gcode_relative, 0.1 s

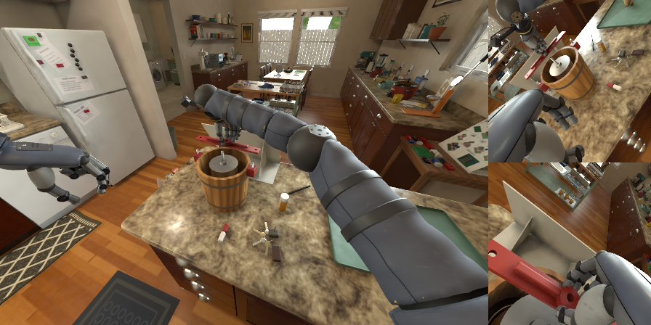R 718 -6 1182, 0 0 -100, 87 -49 0, 26, tips 15 27 124, 21 67 125, 4 68 126, -13 61 121, -27 64 109. L 420 301 1244, 0 0 -100, -62 78 0, 30, tips 15 -24 124, 24 -69 125, 6 -69 125, -10 -40 66, -21 -39 59. Base. Camera 137 -10 1513, 79 -10 -61, -12 -99 0

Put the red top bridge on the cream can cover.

T1 G91 G1 X-6.1 Y3.8 Z-0.3 A-0.1 B-0.4 C-0.2 S10.5
T2 G91 G1 X0.0 Y0.0 Z0.0 A0.0 B0.0 C0.0 S29.1
